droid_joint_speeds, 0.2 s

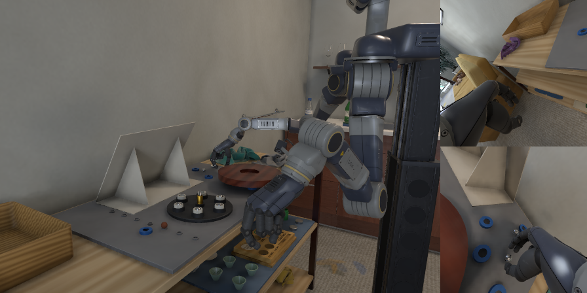R joints 56 49 -68 64 52 -52 -13, 599 -353 44, 0 0 -100, 98 19 0, 30, tips 15 25 124, 24 69 125, 6 69 125, -10 40 66, -22 39 59. L joints 87 17 -27 110 22 -90 -16, 314 524 139, 0 -1 -100, -82 -57 1, 25, tips 14 -26 125, 23 -67 126, 7 -67 126, -9 -40 66, -21 -39 59. Torso joints 651. Base. Camera 269 1132 455, 22 -96 -20, -97 -22 1

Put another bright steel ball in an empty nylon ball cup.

[-0.03, -0.08, 0.01, -0.14, 0.02, 0.14, -0.12, 0.78, 0.000, 0.005, 0.000, 0.000, -0.010, 0.000, 0.000, -0.010, 0.000, 0.000, 0.000, 0.000, 0.000, 0.000, 0.000, 0.00, 0.00, 0.00, 0.00, 0.00, 0.00, 0.00, 0.74, 0.000, 0.000, 0.000, 0.000, 0.000, 0.000, 0.000, 0.000, 0.000, 0.000, 0.000, 0.000, 0.000, 0.000, 0.000, 0.000, 0.000, 0.000, 0.00]
